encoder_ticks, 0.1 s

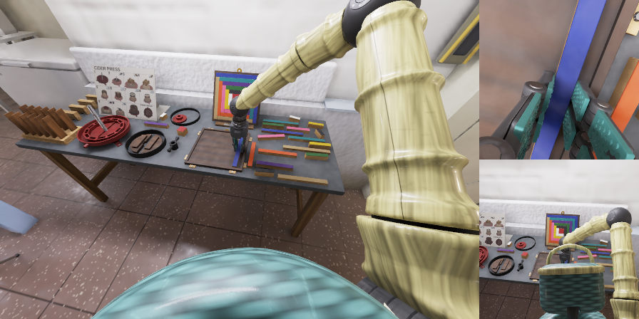R joints 124 13 29 96 -48 -44 63, 780 -96 740, 0 1 -100, -31 -95 -1, 21. Torso joints 498. Base. Camera 129 -11 1346, 68 -9 -73, -13 -99 0
3453,2201,2376,3139,1506,1552,2760,21,498,0,0,2048

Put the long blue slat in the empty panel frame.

3455,2199,2371,3145,1501,1563,2767,31,498,0,0,2048
